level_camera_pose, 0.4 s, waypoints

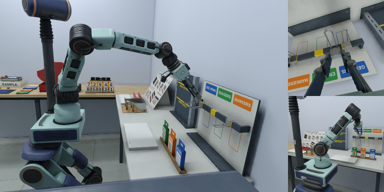R 274 220 891, 67 74 12, -18 0 98, 31. Base. Camera 505, 1 26 96, 100 -5 0
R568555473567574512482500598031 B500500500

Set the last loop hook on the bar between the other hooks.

R582556458569571514480500598000
